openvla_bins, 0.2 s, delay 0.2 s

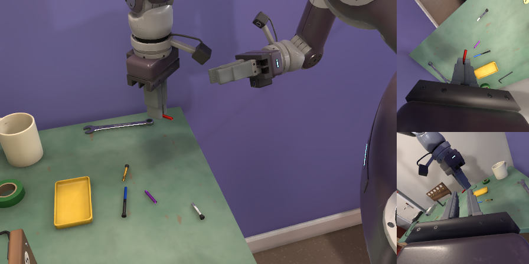R 41 -111 794, -86 30 -40, -46 -16 87, 22. L -78 -42 754, -1 78 62, -47 55 -69, 5. Camera 614, 1 -78 -62

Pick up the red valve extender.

118 132 123 128 128 128 60 133 117 125 128 72 84 0
